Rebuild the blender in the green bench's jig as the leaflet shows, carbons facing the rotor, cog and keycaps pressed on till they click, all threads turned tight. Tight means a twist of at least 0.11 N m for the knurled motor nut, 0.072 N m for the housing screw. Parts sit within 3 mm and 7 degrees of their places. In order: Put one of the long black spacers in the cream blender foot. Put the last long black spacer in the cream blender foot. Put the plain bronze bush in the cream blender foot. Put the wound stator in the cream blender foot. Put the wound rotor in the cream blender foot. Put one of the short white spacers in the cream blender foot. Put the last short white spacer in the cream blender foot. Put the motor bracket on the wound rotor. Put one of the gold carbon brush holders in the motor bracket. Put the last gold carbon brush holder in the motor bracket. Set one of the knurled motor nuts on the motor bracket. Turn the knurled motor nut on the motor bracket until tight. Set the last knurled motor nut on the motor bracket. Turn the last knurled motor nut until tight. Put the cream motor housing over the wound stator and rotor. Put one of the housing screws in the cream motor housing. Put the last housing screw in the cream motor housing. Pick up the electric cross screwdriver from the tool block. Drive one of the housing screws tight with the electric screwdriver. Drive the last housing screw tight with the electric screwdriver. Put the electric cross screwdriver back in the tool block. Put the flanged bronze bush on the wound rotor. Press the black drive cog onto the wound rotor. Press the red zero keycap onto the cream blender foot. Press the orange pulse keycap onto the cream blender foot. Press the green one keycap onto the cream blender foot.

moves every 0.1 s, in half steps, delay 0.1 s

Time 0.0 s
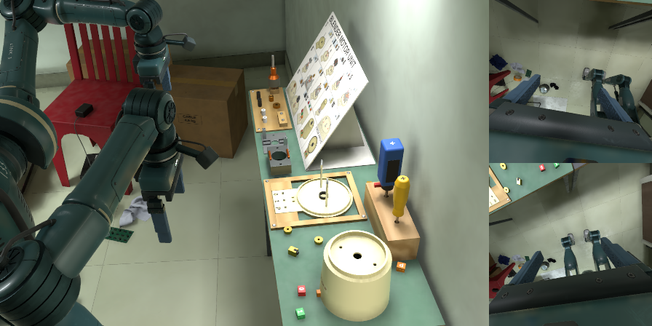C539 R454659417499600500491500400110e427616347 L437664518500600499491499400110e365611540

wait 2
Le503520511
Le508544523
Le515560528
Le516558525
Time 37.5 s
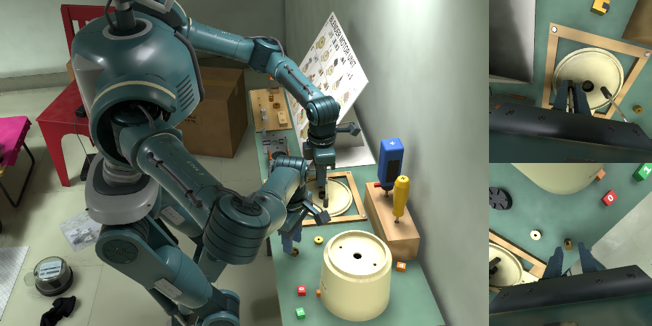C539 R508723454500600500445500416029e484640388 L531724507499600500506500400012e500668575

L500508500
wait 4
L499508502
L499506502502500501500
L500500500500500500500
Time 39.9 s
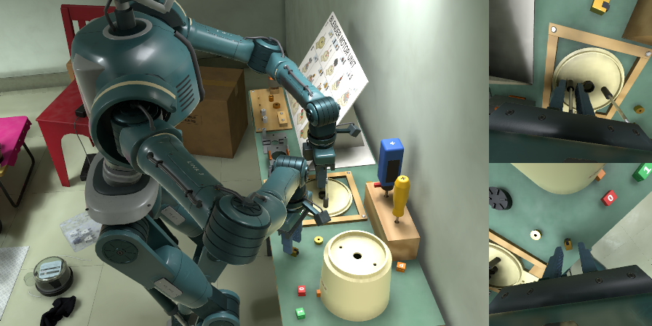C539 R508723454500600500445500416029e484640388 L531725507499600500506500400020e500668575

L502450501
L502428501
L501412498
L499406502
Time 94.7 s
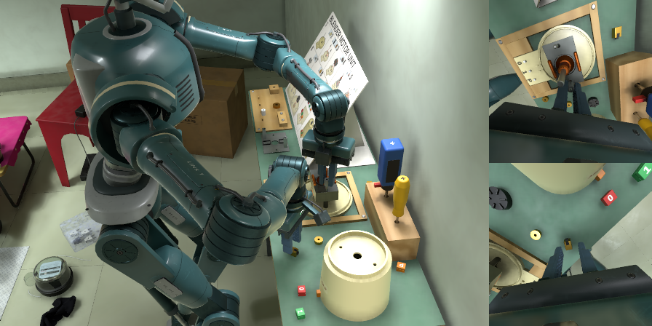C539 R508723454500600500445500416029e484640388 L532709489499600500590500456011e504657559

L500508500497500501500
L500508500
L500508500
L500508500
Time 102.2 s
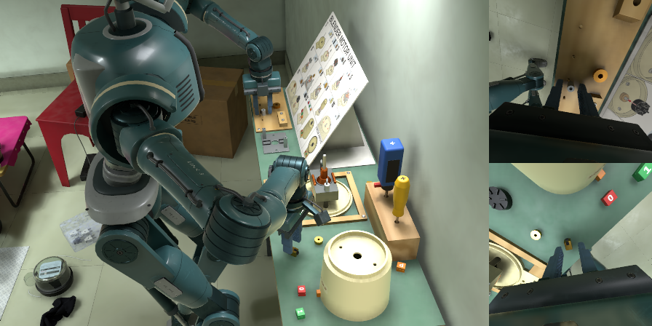C539 R508723454500600500445500416029e484640388 L497728596500600500600500506029e442648641

L500500500500500500471
hold
hold
hold
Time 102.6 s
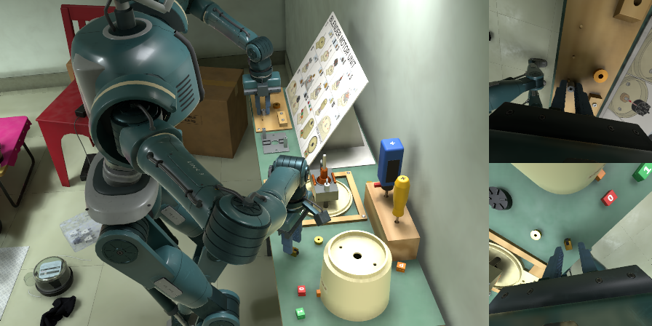C539 R508723454500600500445500416029e484640388 L496728596500600500600500506013e442648641

hold
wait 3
L504490500
L506478497
L510462490
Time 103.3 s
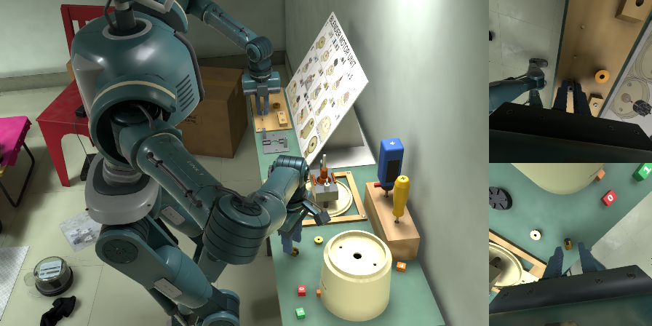C539 R508723454500600500445500416029e484640388 L496727595499600500600501506012e442648641

L510454476500504500500
L520454449500508500500
L529462425500512500500e567520481
L538468407500516500500
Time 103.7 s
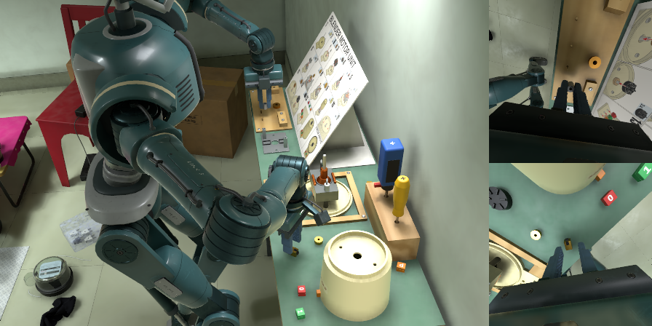C539 R508723454500600500445500416029e484640388 L499719590500600500600500503012e445648640

L540470399500518500500
L540472395500518500500
L541472393500518500500
L543472394498518499500
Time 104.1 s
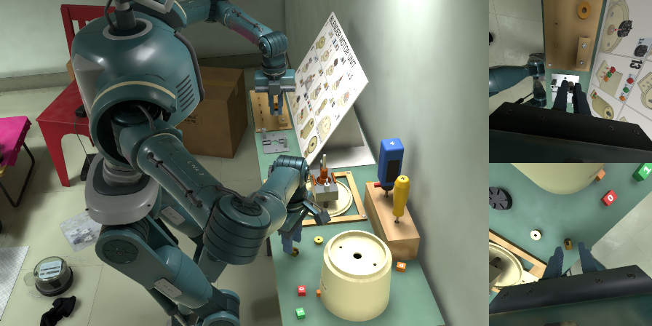C539 R508723454500600500445500416029e484640388 L507712570500600500600500491012e465655632

L543472394498518499500e593506423
L541472393500518500500
L540470395500518500500
L540472395498516499500
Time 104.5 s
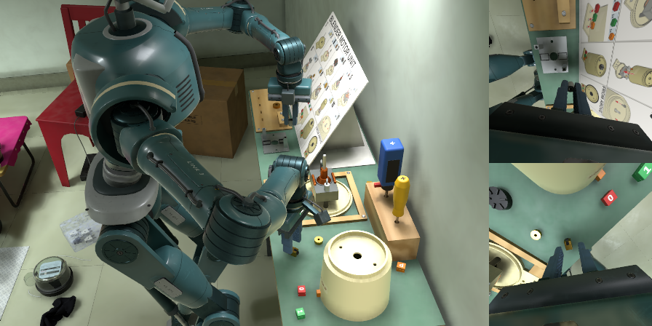C539 R508723454500600500445500416029e484640388 L517705545499600500597501476012e489657610

L542472395498516499500
L540474395500518500500
L540476399501518498500
L533488413499514497500e532482418
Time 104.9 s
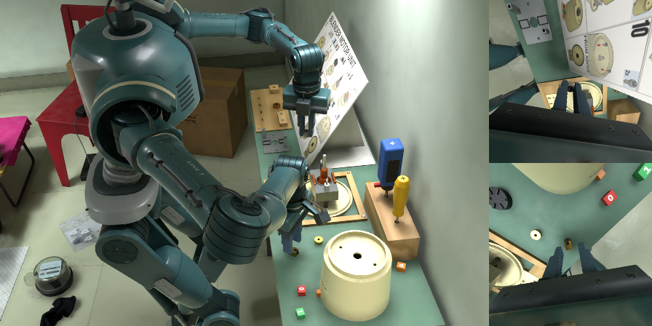C539 R508723454500600500445500416029e484640388 L525700526499600500594501466012e499656595

L528500431498512499500
L518508453498508499500
L511512470498506499500
L507510483
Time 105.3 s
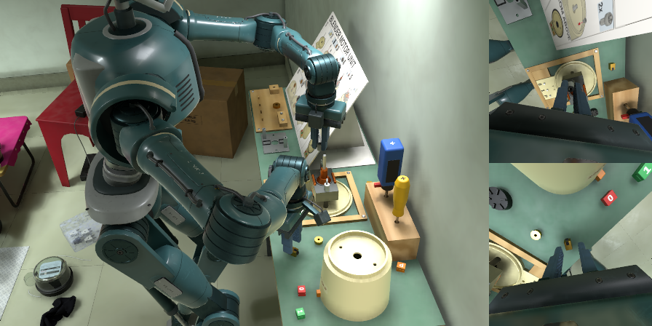C539 R508723454500600500445500416029e484640388 L530699511500600500591500458012e504654580

L506506489500502500500
hold
hold
hold
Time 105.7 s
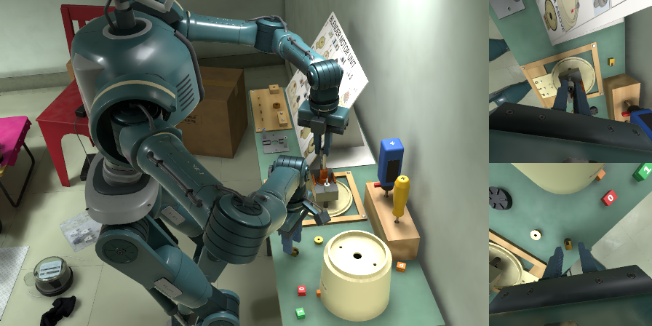C539 R508723454500600500445500416029e484640388 L532701508500600500590500456012e504654577

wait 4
L500502500
L499506497499500502500
L496508495
L496508495
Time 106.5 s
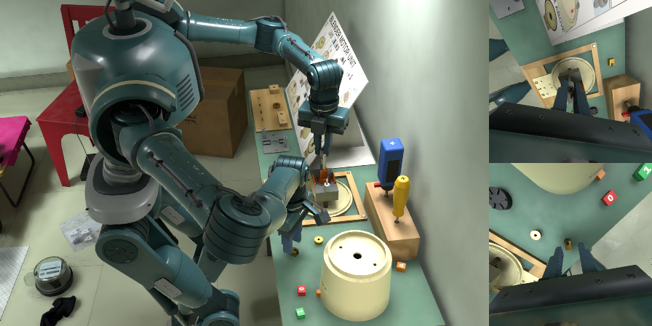C539 R508723454500600500445500416029e484640388 L531701508499600499590500456012e504655577

L497508496
L499508497
L498506499
L498506499
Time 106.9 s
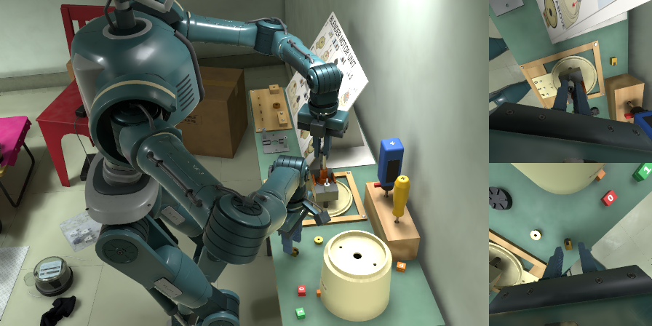C539 R508723454500600500445500416029e484640388 L531703507499600499590500456012e504656576

L500506500
L500506500
L500504500
L500504500
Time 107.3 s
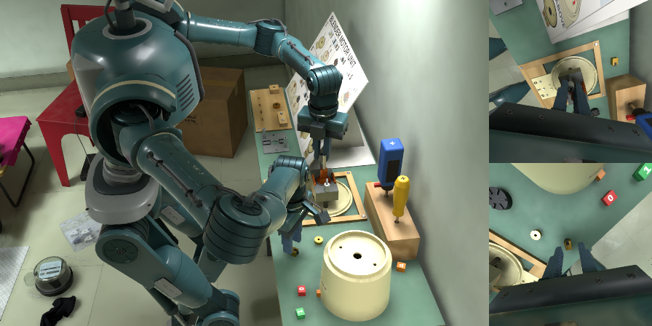C539 R508723454500600500445500416029e484640388 L531704507499600499590501456012e504656576

L500506500
L500508500
L500510500
L500510500
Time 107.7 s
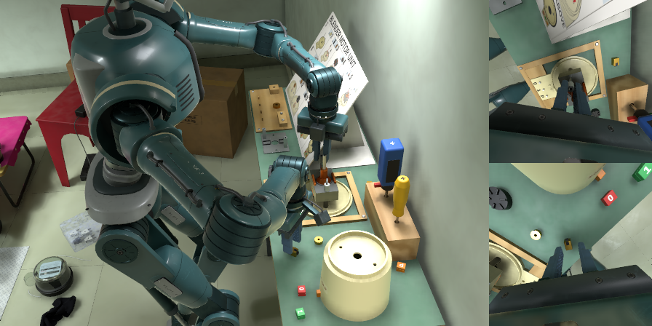C539 R508723454500600500445500416029e484640388 L531705507499600499590501456012e504657576

L500510500
L500508500
L499506502
L499504502
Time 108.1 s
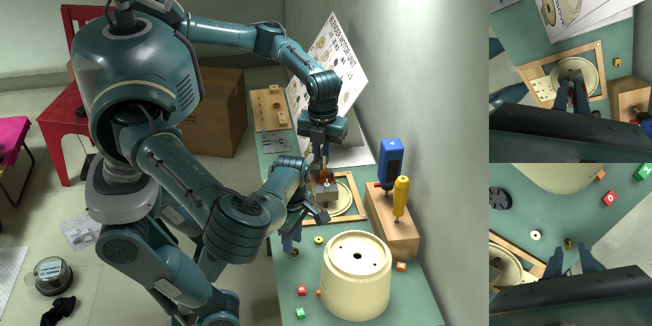C539 R508723454500600500445500416029e484640388 L531707507499600499590500456012e503658576

L498504499
L499502497
L501504498
hold
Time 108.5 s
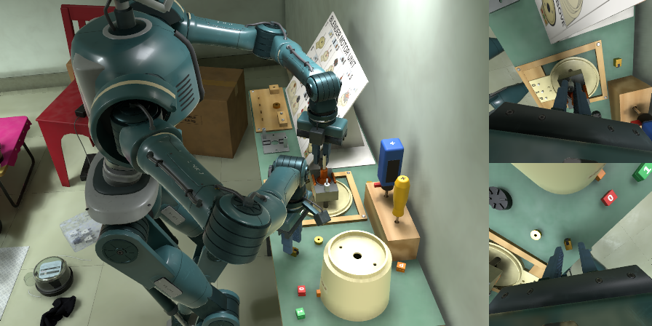C539 R508723454500600500445500416029e484640388 L531708507499600500590500456012e503658576

L502502501
L502502501
hold
L500502500
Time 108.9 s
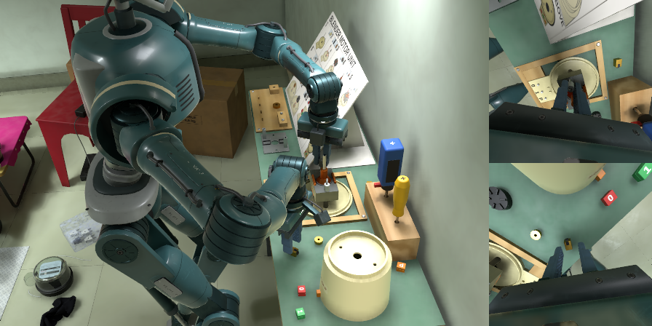C539 R508723454500600500445500416029e484640388 L531708507499600499590501456012e503658576

L498502499
hold
hold
hold
